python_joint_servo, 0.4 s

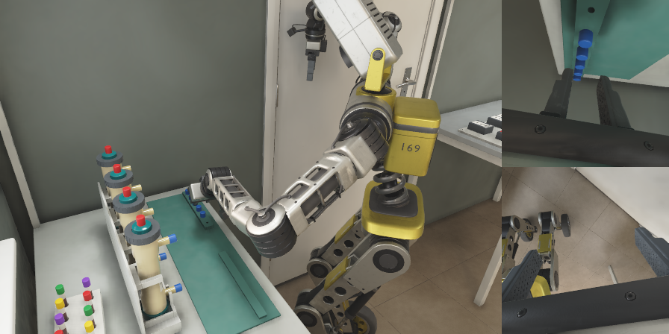R joints 8 121 26 121 -50 101 -148, 275 -318 1156, 3 -7 -100, 13 -99 7, 110. L joints 49 56 -67 108 -121 43 4, 502 161 848, 51 -46 -73, 72 69 7, 29. Torso joints 389. Base. Camera 39 1038 1503, 28 -83 -48, -94 -33 1
right.servo_j([0.148, 2.103, 0.447, 2.116, -0.869, 1.761, -2.585])
right.gripper.move(0.110)
left.servo_j([0.860, 0.978, -1.167, 1.890, -2.109, 0.746, 0.069])
left.gripper.move(0.029)
torso.move(0.389)
base.move(0.000, 0.000, 0.000)

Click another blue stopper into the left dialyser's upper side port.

left.servo_j([0.809, 0.947, -1.164, 1.834, -2.098, 0.667, 0.088])
